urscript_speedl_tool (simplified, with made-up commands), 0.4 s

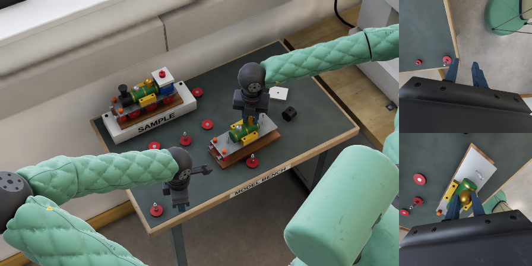R 111 1421 1075, 1 100 -1, 98 -1 -20, 26. L -109 1380 751, 0 100 1, 12 1 -99, 31. Base. Camera 1552, -3 81 59, 100 4 0

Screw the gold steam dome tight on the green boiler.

right: speedl(in_tool([0.000, -0.001, 0.000, 0.01, 0.01, 1.61]), a=5)
right: rq_move(161)
left: speedl(in_tool([0.000, 0.000, 0.000, 0.00, 0.00, 0.00]), a=5)
left: rq_move(184)
set_base([0.000, 0.000, 0.000])
